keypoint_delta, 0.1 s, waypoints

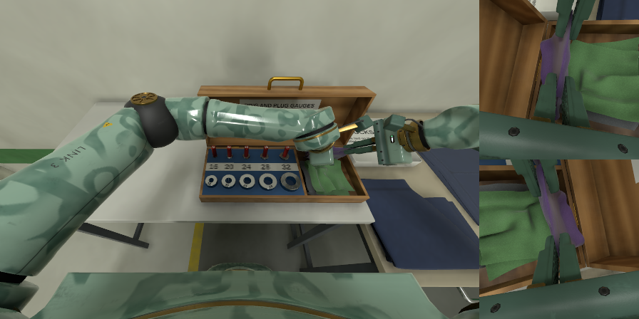R 324 366 299, -45 80 39, 0 -44 90, 4. L 251 365 296, 55 75 37, -1 45 -90, 9. Base. Head 0 54. Camera 479, 0 81 58, 100 0 0

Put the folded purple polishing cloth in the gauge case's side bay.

R501514482500501497499497505 L500515481499498507499501499 B500500500 E505500
